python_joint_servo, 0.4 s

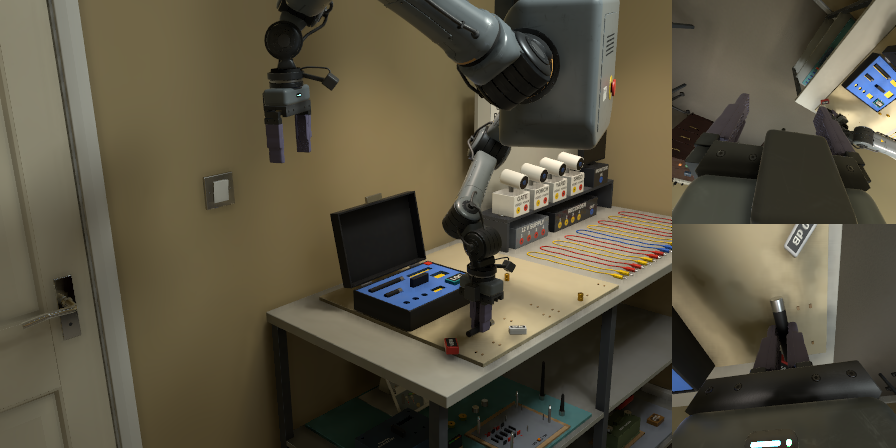R joints 37 26 -105 102 -56 -53 87, 168 -83 59, 0 0 -100, -93 37 0, 14. L joints -38 136 45 113 -72 30 149, 448 291 545, 0 0 -100, 0 -100 0, 94. Torso joints 749. Base. Camera -228 1445 803, 43 -85 -29, -90 -44 -4
right.servo_j([0.653, 0.454, -1.836, 1.781, -0.974, -0.934, 1.523])
right.gripper.move(0.014)
left.servo_j([-0.667, 2.369, 0.787, 1.975, -1.259, 0.522, 2.606])
left.gripper.move(0.094)
torso.move(0.749)
base.move(0.000, 0.000, 0.000)

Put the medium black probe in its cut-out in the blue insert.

right.servo_j([0.786, 0.659, -1.790, 1.874, -1.000, -0.786, 1.428])
right.gripper.move(0.007)
left.servo_j([-0.667, 2.370, 0.787, 1.974, -1.260, 0.523, 2.605])
